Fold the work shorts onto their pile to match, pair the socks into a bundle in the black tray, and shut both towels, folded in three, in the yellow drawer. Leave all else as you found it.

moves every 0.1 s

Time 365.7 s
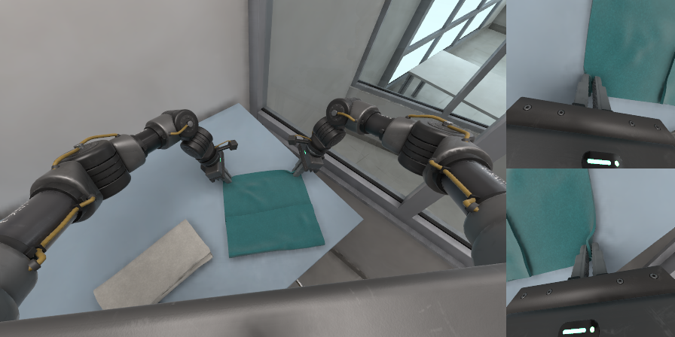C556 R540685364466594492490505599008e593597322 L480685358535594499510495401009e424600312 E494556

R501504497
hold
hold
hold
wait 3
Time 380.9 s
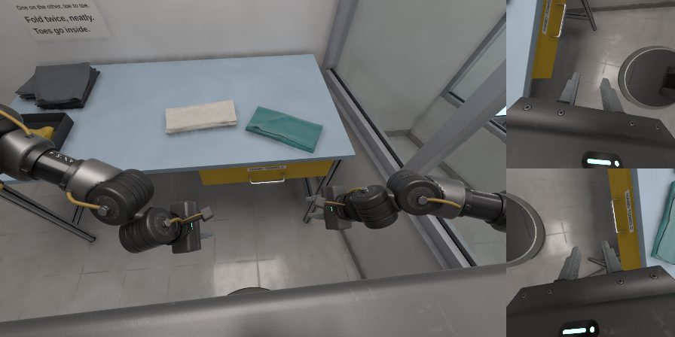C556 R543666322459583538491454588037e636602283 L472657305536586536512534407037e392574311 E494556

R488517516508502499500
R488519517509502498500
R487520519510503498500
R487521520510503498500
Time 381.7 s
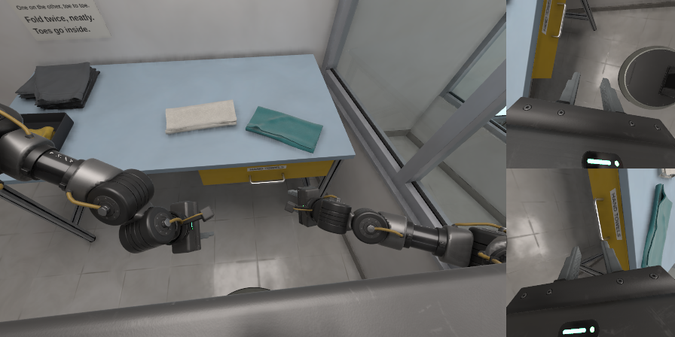C556 R533684338466572561493434575037e620624275 L472657305536586536512534407037e392574311 E494556

R486525525512504497497e466523500
R486525525512504497500
R486525523512504497500
R487524524511504498500
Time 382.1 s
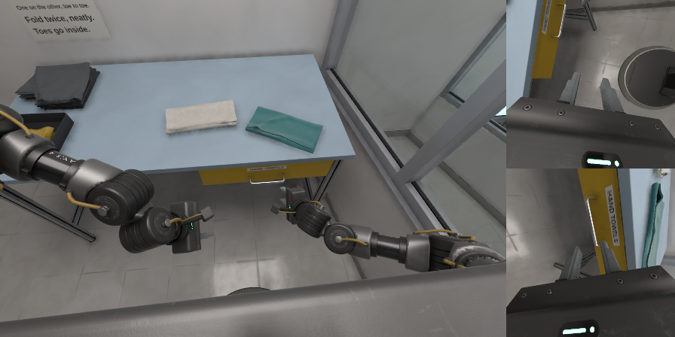C556 R528693347472564571494425566034e606633275 L472658305536586536512534407037e392574311 E494556

R488523523510504498500
R489522524509503499500
R490519522507503499500
R491518521505502499500
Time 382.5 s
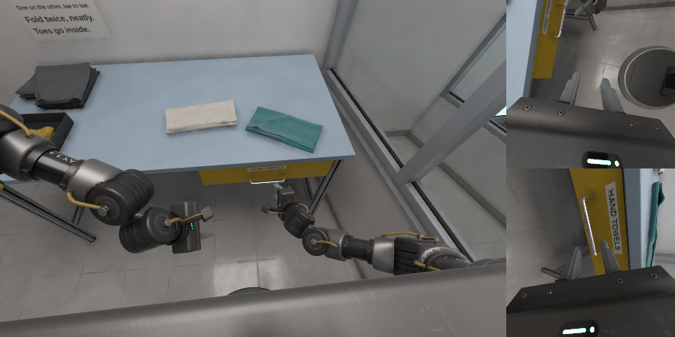C556 R523703356477555580495417556034e591638277 L472658305536586536512534407037e392574311 E494556

R492516520
R494515519
R494513518
R495511516
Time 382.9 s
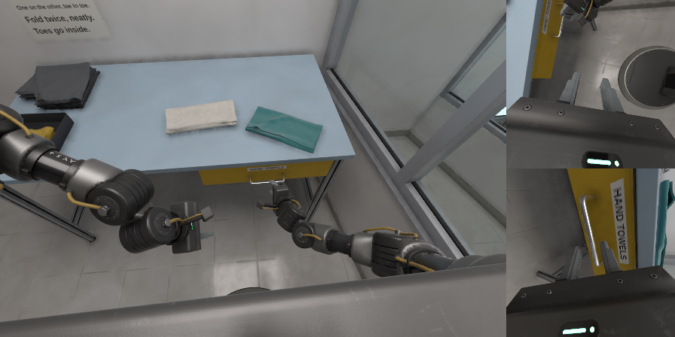C556 R520709364478553582495415553034e581639280 L472658305536586536512534407037e392574311 E494556

R496509516
R497508514
R496507513
R497507512
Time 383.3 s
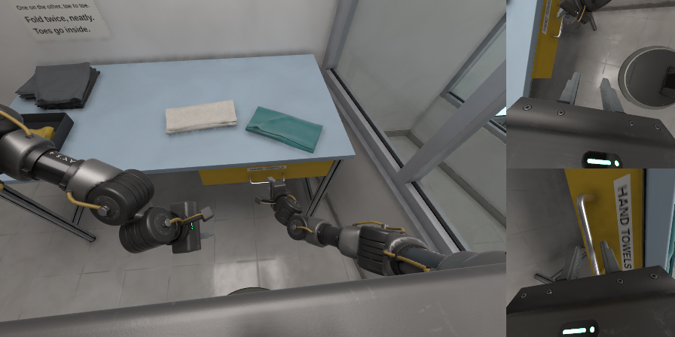C556 R519713371478553582495415553034e573639283 L472658305536586536512534407037e392574311 E494556

R498505508
hold
hold
hold
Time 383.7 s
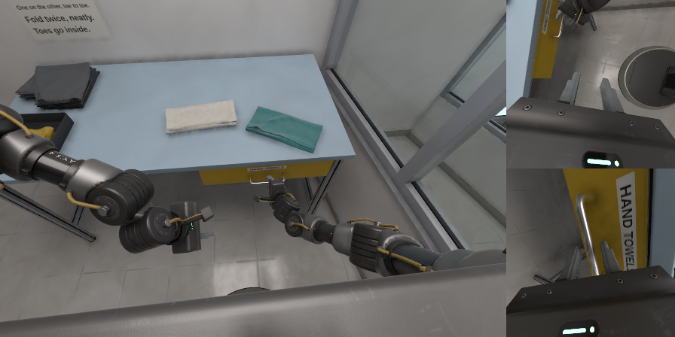C556 R518715373478553582495415553034e570638284 L472658305536586536512534407037e392574311 E494556

hold
hold
R500500500501500500466
hold
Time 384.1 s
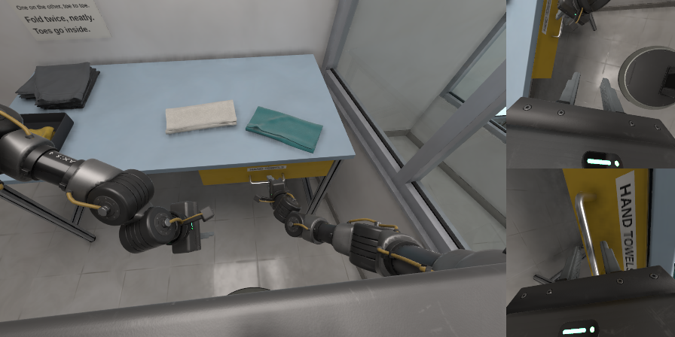C556 R518715373478552582495415553034e570638284 L472658305536586536512534407037e392574311 E494556

R500500500500500500500
hold
hold
hold
R501501499
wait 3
R501501498
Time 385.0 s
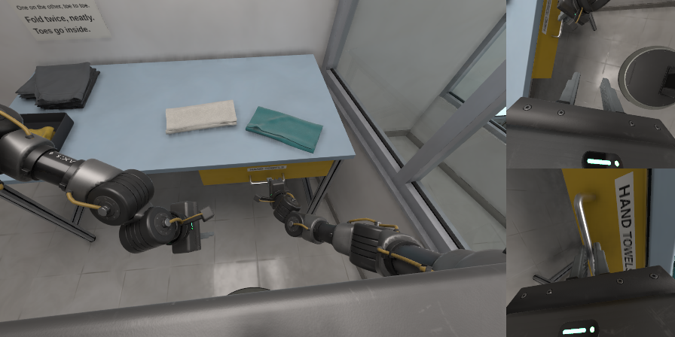C556 R518714374478552582495415553012e570638284 L472658305536586536512534407037e392574311 E494556

R501501496
R501501494
R502501493
R502501492
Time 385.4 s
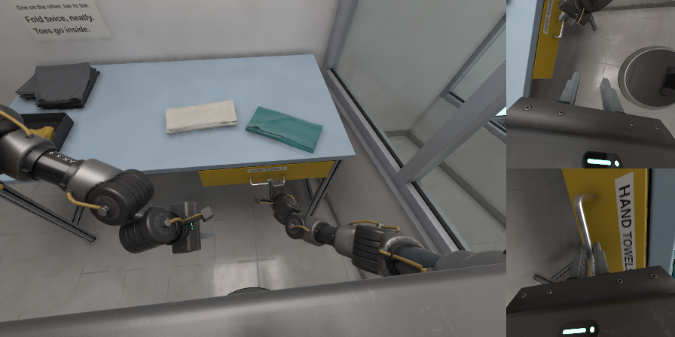C556 R518714372478552582495415553012e572639283 L472658305536586536512534407037e392574310 E494556

R502501492
R502501493
R502501493
hold
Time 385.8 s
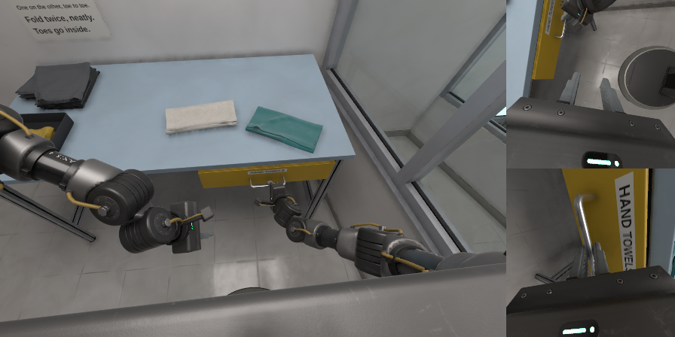C556 R519714369478552582495415553012e573639282 L472658305536586536512534407037e392574310 E494556

hold
R501501498
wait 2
R501501497
R501501494
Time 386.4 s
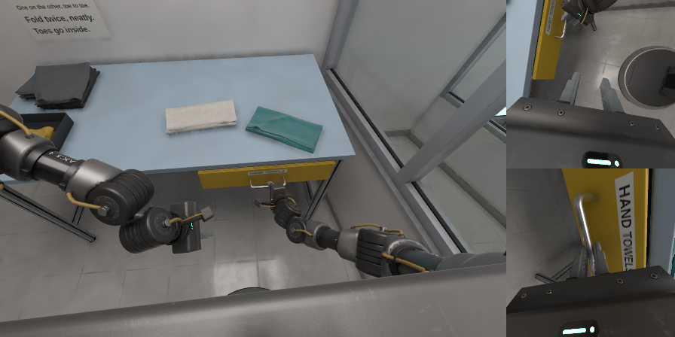C556 R519714369478552582495415553012e573639281 L472658305536586536512534407037e392574310 E494556

R501501490
R501501488
R502501486
R502501483
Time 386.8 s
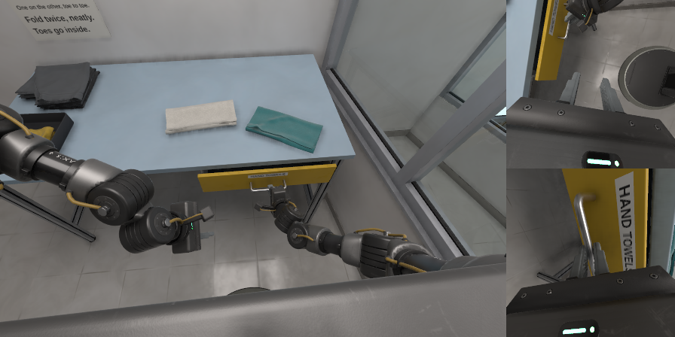C556 R519714364479552582495415553012e576640279 L472658305536586536512534407037e392574310 E494556

R502501480
R502501478
R502501475
R502501472
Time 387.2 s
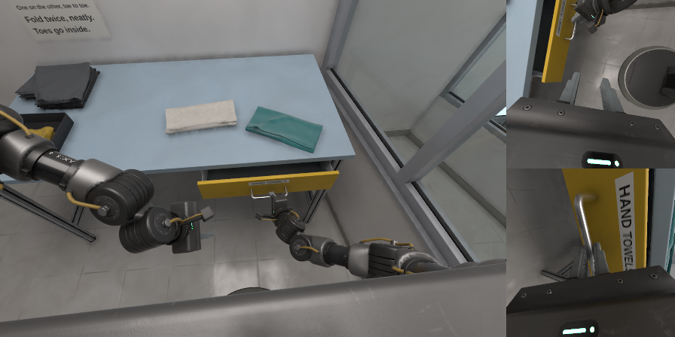C556 R520714355479552582495415553012e579642274 L472658305536586536512534407037e392574310 E494556

R503501469
R503501467
R503501466
R503501466
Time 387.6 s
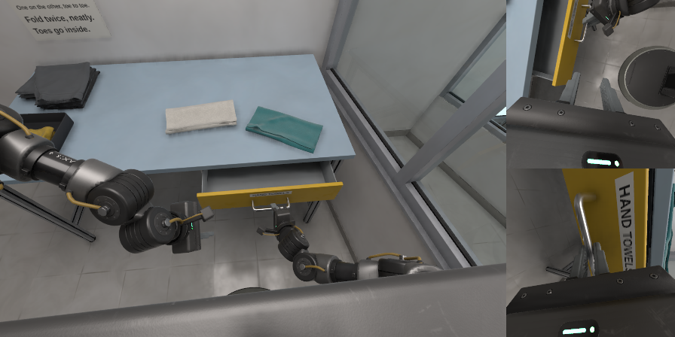C556 R521714343479552583495415552012e584643266 L472658305536586536512534407037e392574310 E494556

R502500467
R502500468
R502500470
R502500473
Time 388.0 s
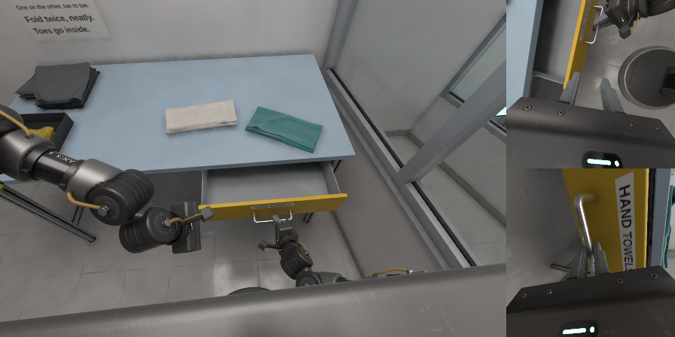C556 R522714332479552583495415553012e587644259 L472658305536586536512534407037e392574310 E494556

R501500475
R501500479
R501500482
R501500485
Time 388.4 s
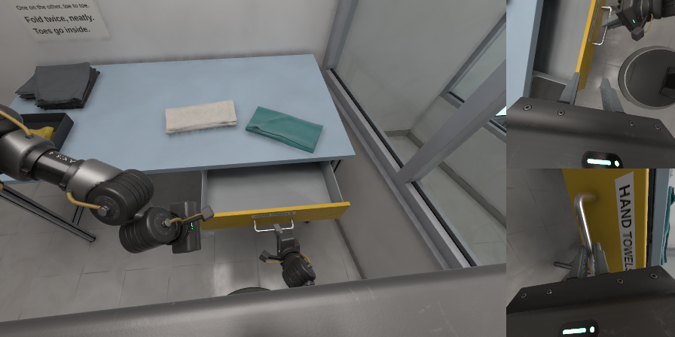C556 R522714322479552583495415553012e588645253 L472658305536586536512534407037e392574310 E494556

R500500487
R500500489
R500500491
hold
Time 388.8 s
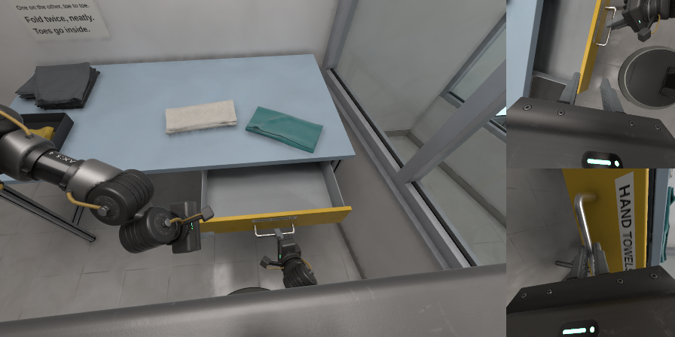C556 R523714319479552583495415553012e589645250 L472658305536586536512534407037e392574310 E494556

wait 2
R499500499
R499500497
R500500495
R500500493
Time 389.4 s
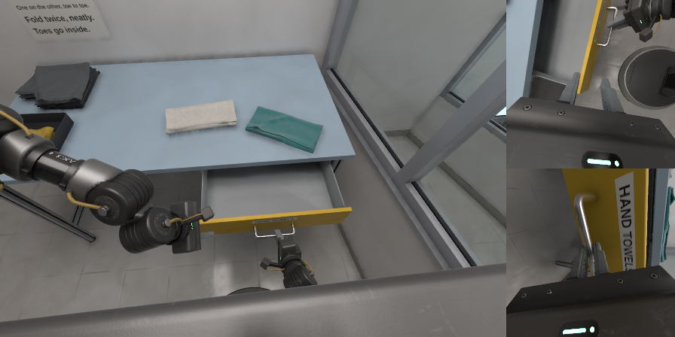C556 R523714318479552583495415553012e589645250 L472658305536586536512534407037e392574310 E494556

R500500492
R500500492
R500500492
R500500492
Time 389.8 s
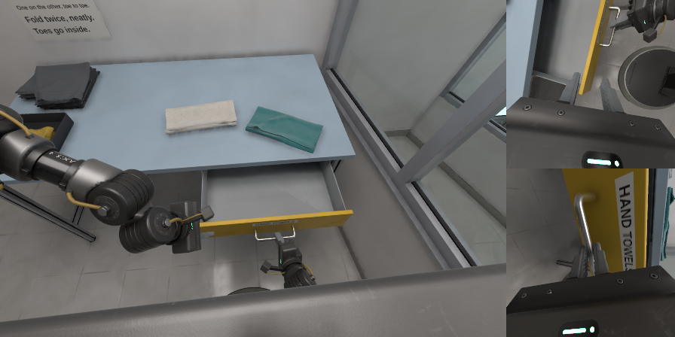C556 R523714315479552583495415553012e589645248 L472658305536586536512534407037e392574310 E494556

R500500492
R500500493
R500500493
R500500493
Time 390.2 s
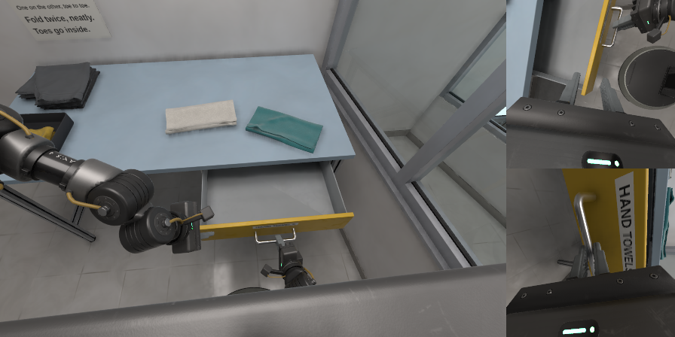C556 R523714313479552583495415553012e589645247 L472658305536586536512534407037e392574311 E494556

R500500492
R500500492
R500500492
R500500493
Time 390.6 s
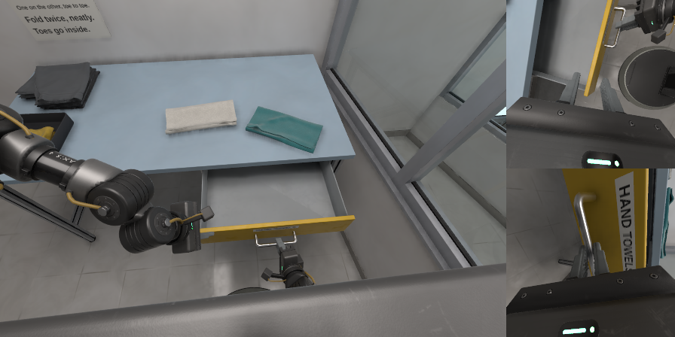C556 R524714310479552583495415553012e590645245 L472658305536586536512534407037e392574310 E494556

R500500493
R500500493
R500500493
R500500493
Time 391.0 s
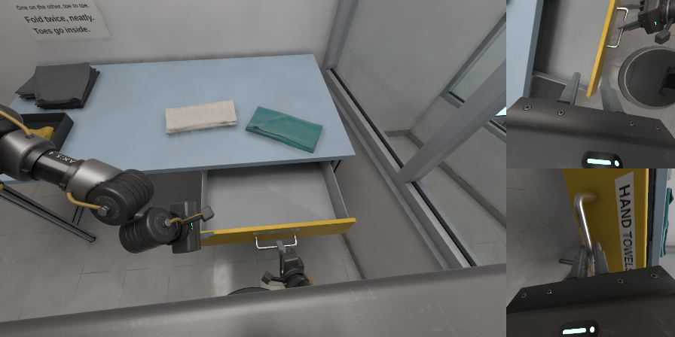C556 R524714308479552583495415553012e590645243 L472658305536586536512534407037e392574310 E494556

R500500492
R500500492
R500500492
R500500493
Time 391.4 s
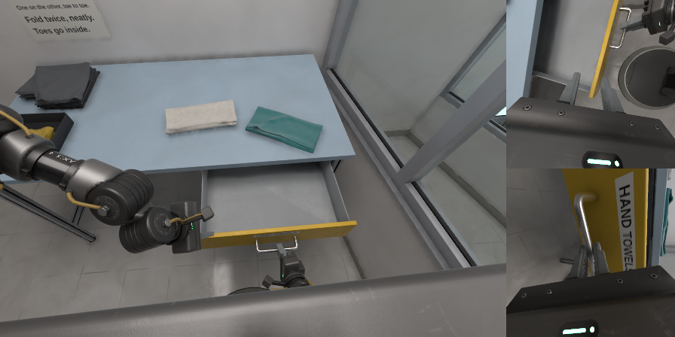C556 R524714305479552583495415553012e590645242 L472658305536586536512534407037e392574310 E494556

R500500493
R500500493
R500500493
R500500492
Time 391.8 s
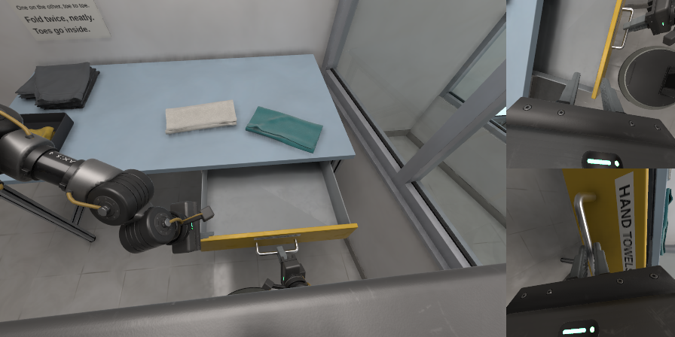C556 R524714303479552583495415553012e590645240 L472658305536586536512534407037e392574310 E494556

R500500492
R500500492
R500500493
R500500493
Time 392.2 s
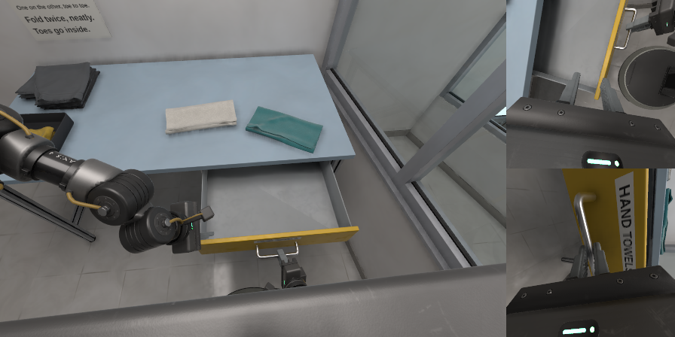C556 R524714300479552583495415553012e590645238 L472658305536586536512534407037e392574310 E494556

R500500493
R500500492
R500500492
R500500492e499501499
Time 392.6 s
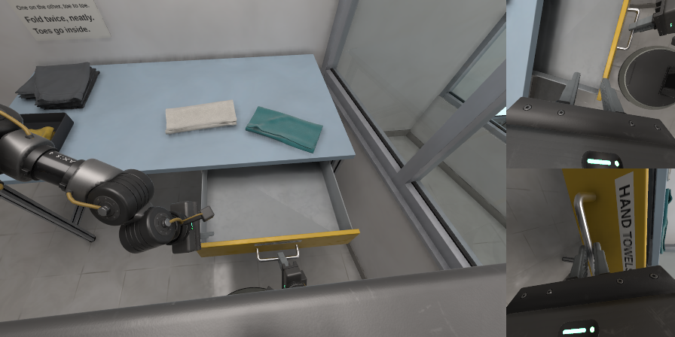C556 R525714298479552583495415553012e590645237 L472658305536586536512534407037e392574310 E494556

R500500492
R500500493
R500500493
R500500492
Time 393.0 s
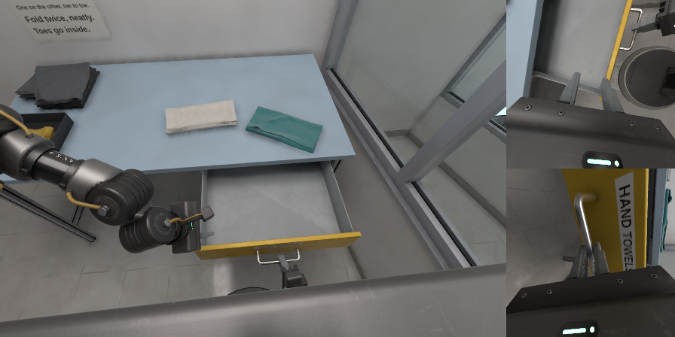C556 R525714295479552583495415553012e591645236 L472658305536586536512534407037e392574310 E494556

R500500492
R500500492
R500500493
R500500493
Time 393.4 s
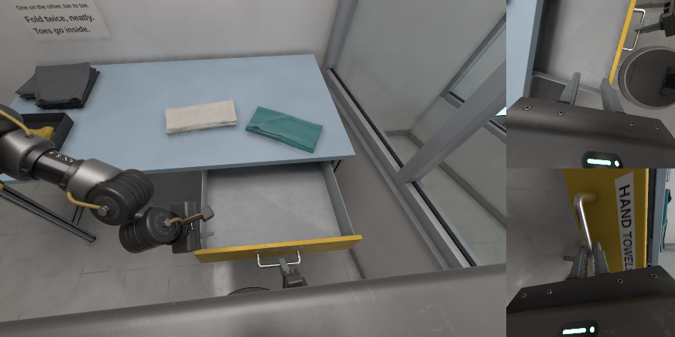C556 R525714293479552583495415553012e591645234 L472658305536586536512534407037e392574310 E494556

R500500493
R500500492
R500500492
R500500492
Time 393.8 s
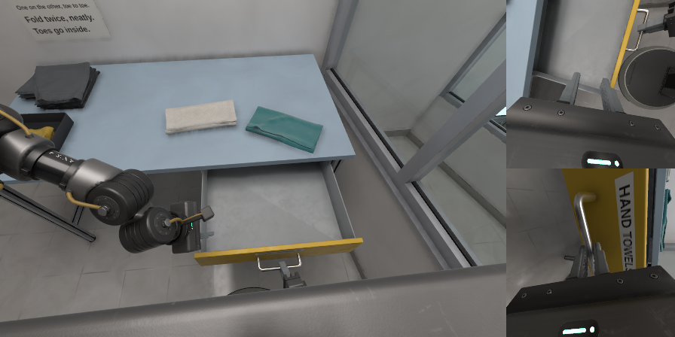C556 R525714290479552583495415553012e591645233 L472658305536586536512534407037e392574311 E494556

R500500493
R500500493
R500500493
R500500492
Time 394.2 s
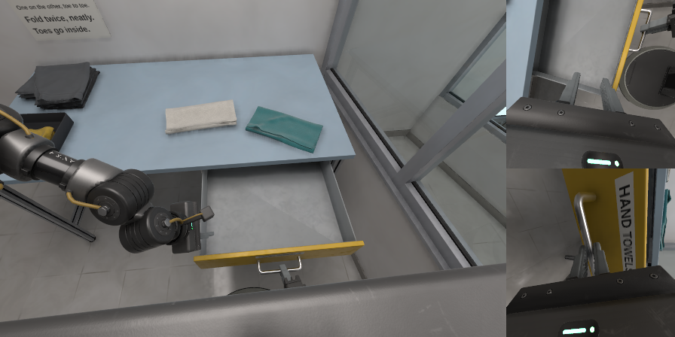C556 R525714288479552583495415552012e591644231 L472658305536586536512534407037e392574310 E494556

R500500492
R500500492
R500500493
R500500493
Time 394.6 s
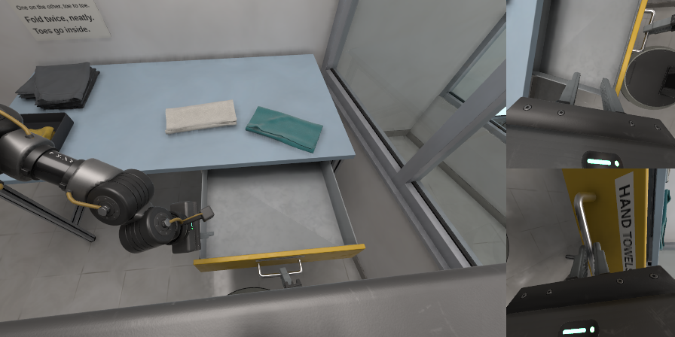C556 R526714285479552583495415552012e591644229 L472658305536586536512534407037e392574311 E494556

R500500493
R500500492
R500500492
R500500492
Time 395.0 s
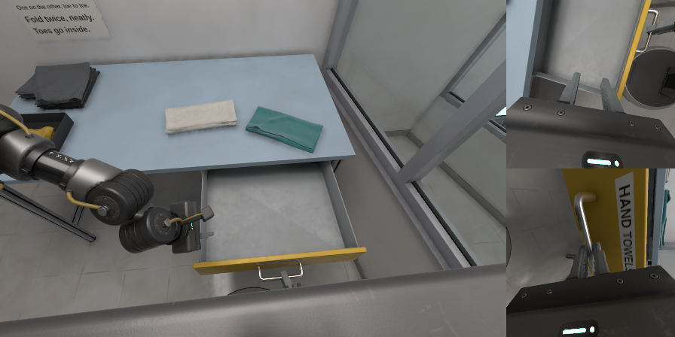C556 R526714283479552583495415552012e590644228 L472658305536586536512534407037e392574311 E494556

R499500493
R499500495
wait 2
R499500498
R499500497
R500500495
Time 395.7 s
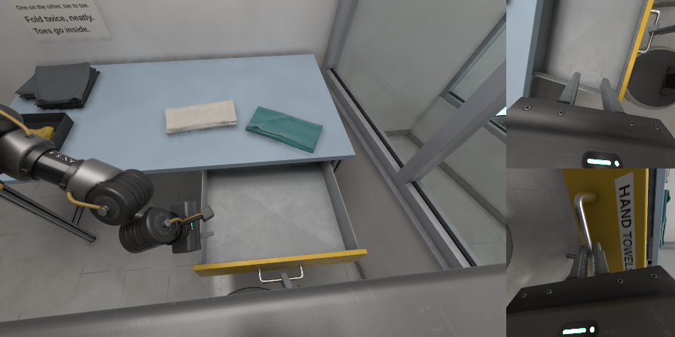C556 R526714281479552583495415552012e590644227 L472658305536586536512534407037e392574310 E494556

R500500493
R500500500500500500500
hold
hold
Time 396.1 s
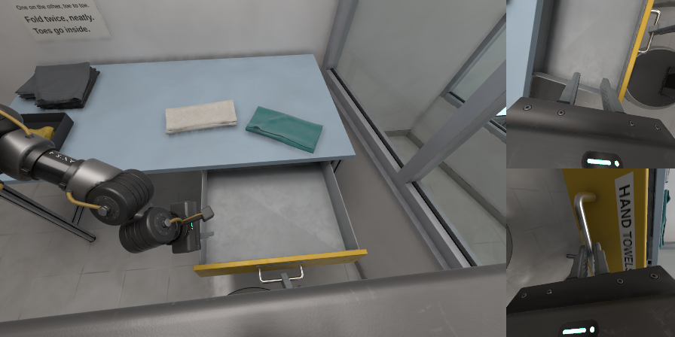C556 R526714282479552583495415552012e590644227 L472657305536586536512534407037e392574311 E494556

hold
hold
hold
R500500499500500500522
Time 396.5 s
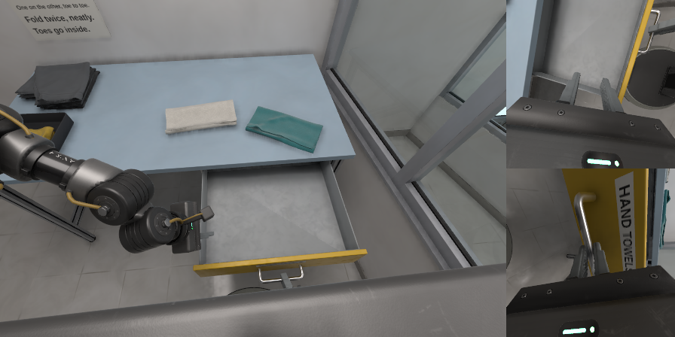C556 R526714281479552583495415552012e591644227 L472658305536586536512534407037e392574310 E494556

hold
hold
R500500501
R500500500
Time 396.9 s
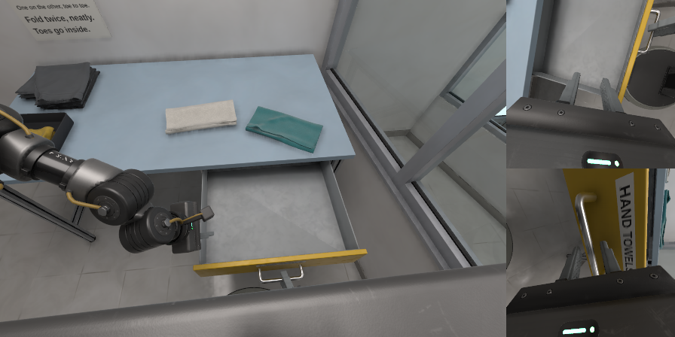C556 R526714281479552583495415552034e590644227 L472657305536586536512534407037e392574311 E494556

R501498494499500500500
R502494487499500501500
R503491483498499501500
R504490483498499501500
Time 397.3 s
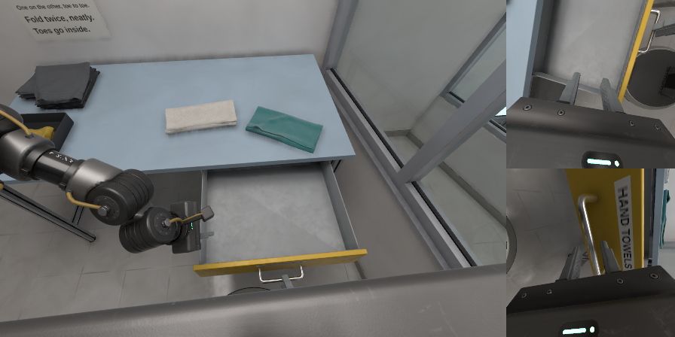C556 R527712277478553582496416554034e593643224 L472657305536586536512534407037e392574311 E494556

R505487488496498501500e518492489
R505483493495497502500e525490494
R505481498493496503500e529489504
R504481501491495504503
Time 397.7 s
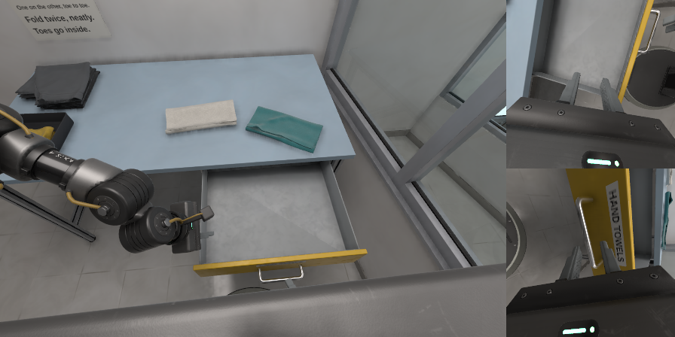C556 R528707274474558578495419559034e602639223 L472657305536586536512534407037e392574311 E494556

R504481502489494504500
R504480503488494504504
R505479503488494504500
R505479503487495504503
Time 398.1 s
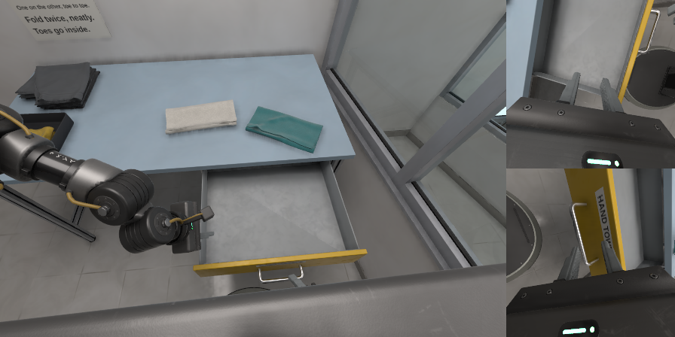C556 R530698275464568564494430572038e615634230 L472658305536586536512534407037e392574311 E494556

R507478504486496504500
R508477507485496504500
R508478513485497503500
R508480520486498502504
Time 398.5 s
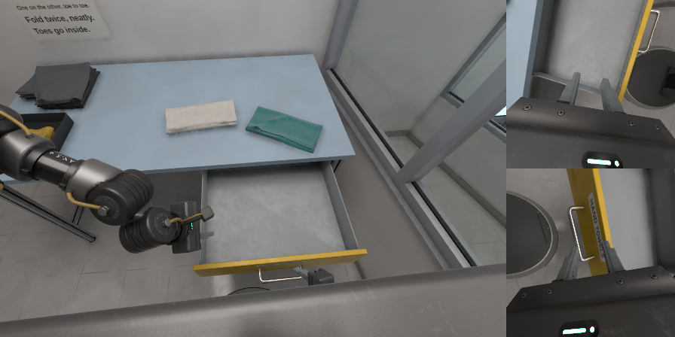C556 R533689277458578547493446584041e627626242 L472658305536586536512534407037e392574311 E494556

R507483525488498501500
R507486528489499501500
R507487530491499500500
R507487531492500500503e508466560
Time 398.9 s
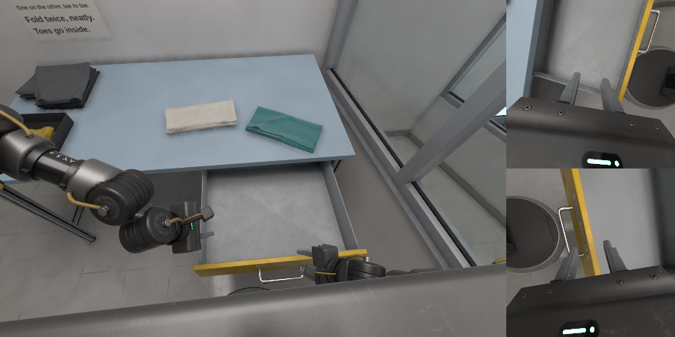C556 R536682288456583534493459591045e634615264 L472658305536586536512534407037e392574311 E494556

R507487531494500500500e503468555
R506488531494501500500e499471547
R506488530495501499500e496476540
R505488530496502498500
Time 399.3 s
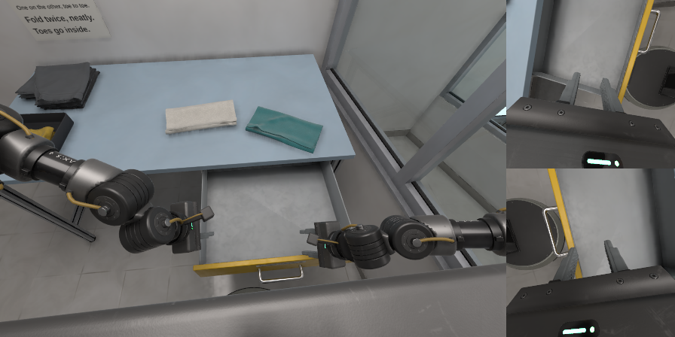C556 R539677300457586529494466594048e635603283 L472658305536586536512534407037e392574310 E494556

R504489530496503498500
R503489529496504499503
R503490528497505498500
R503490526498505498500
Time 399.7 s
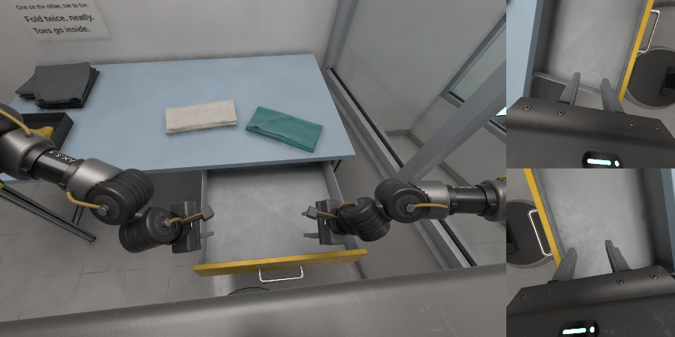C556 R541672312461588527498470595051e632596294 L472657305536586536512534407037e392573311 E494556

R502491525498505498500
R502492524498505498500
R501492523499505497500
R501493522499505497500
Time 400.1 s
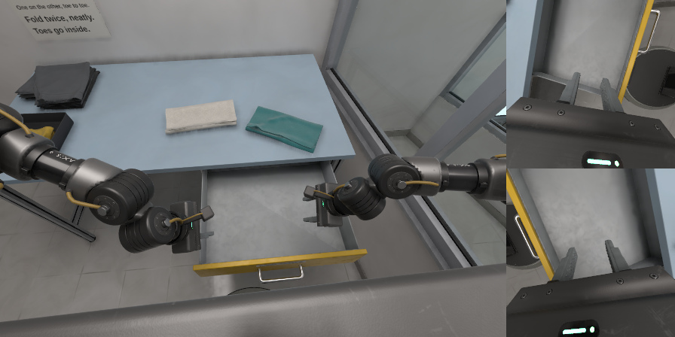C556 R541669322465590528504472596051e628592301 L472657305536586536512534407037e392573311 E494556

R500494520499505498500
R500494520499505498500
R501495519500505497500
R501495519500505497500e488490515
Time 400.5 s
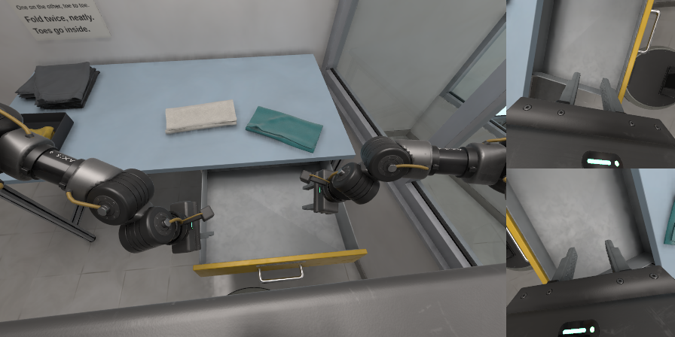C556 R542666330470591529510473596051e624589307 L472657305536586536512534407037e392574311 E494556

R500497512
hold
hold
hold
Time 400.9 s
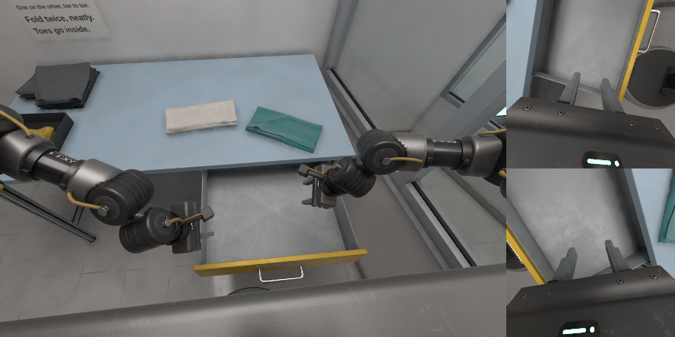C556 R542666334472591530512473595051e623588309 L472658305536586536512534407037e392574310 E494556

hold
hold
Re499508496
Re499516492
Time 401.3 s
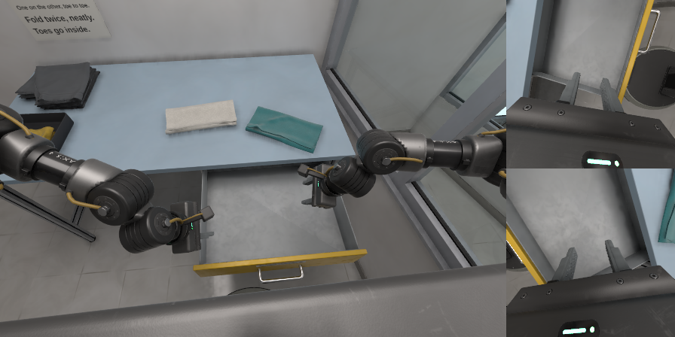C556 R542666334472591530512473595051e623589309 L472658305536586536512534407037e392574310 E494556

Re499521488
Re498525486
Re497526485
Re496525485
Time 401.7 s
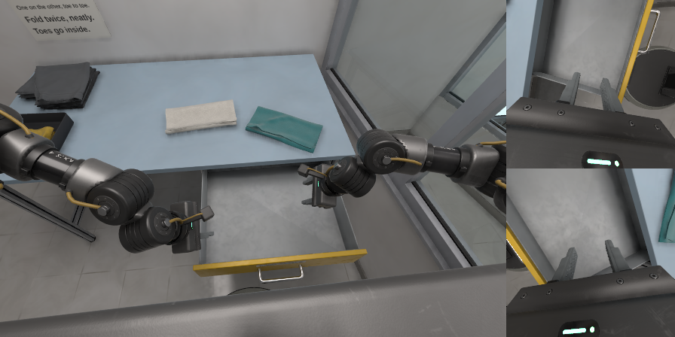C556 R542665334472591530512473595051e623594306 L472657305536586536512534407037e392574311 E494556

Re495529484
hold
hold
hold
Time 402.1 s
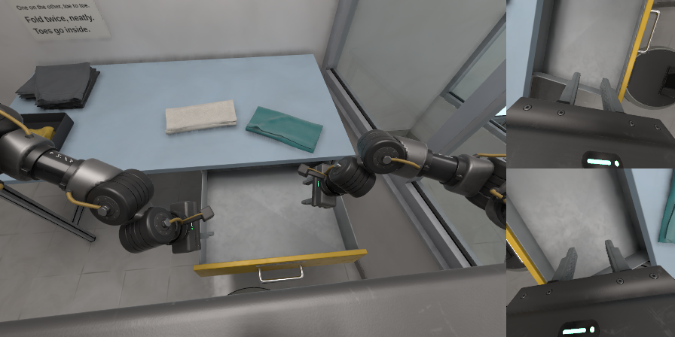C556 R542666334472591530512473595051e622600302 L472657305536586536512534407037e392574311 E494556

hold
B504500498
B514500493
B529500486
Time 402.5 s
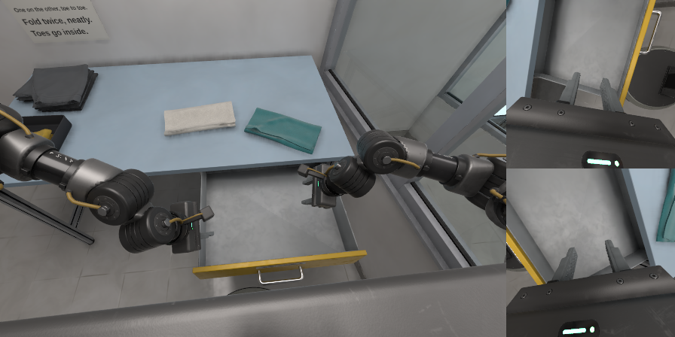C556 R542665334472591530512472595051e622601303 L472657306536586537512535407037e392574311 E494556

B543499480
B554499475
B561498471
B564498470
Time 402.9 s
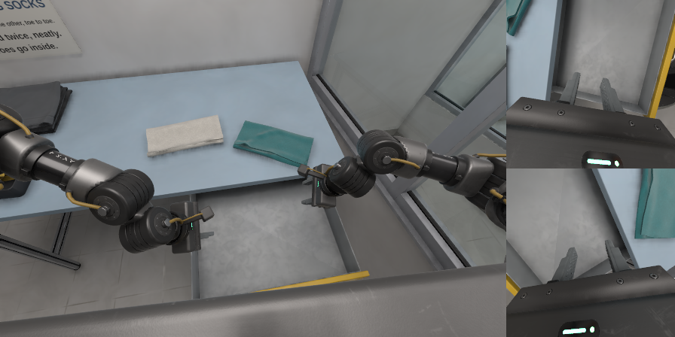C556 R542666333472591530512473595051e621600300 L472658305536586536512534407037e391574305 E494556

B563498470
B559499474
B551499477
B541499481
